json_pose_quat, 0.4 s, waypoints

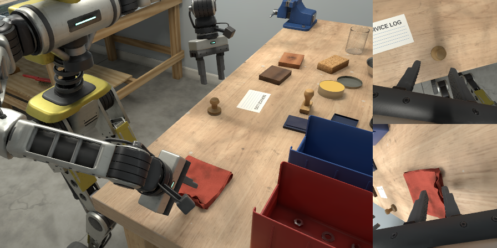R 573 -202 41, 13 61 -79, 2 -79 -61, 28. L 417 182 102, 25 -18 -95, -43 -90 5, 55. Camera 850 -600 569, -46 67 -58, 84 55 -3
{"right": {"position": [0.573, -0.202, 0.041], "rotation": [0.321, -0.945, 0.012, -0.063], "gripper": 0.028}, "left": {"position": [0.417, 0.182, 0.102], "rotation": [0.060, 0.964, -0.214, 0.143], "gripper": 0.055}}

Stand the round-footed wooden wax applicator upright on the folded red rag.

{"right": {"position": [0.567, -0.205, 0.074], "rotation": [0.123, -0.979, -0.160, -0.024], "gripper": 0.050}, "left": {"position": [0.417, 0.183, 0.101]}}
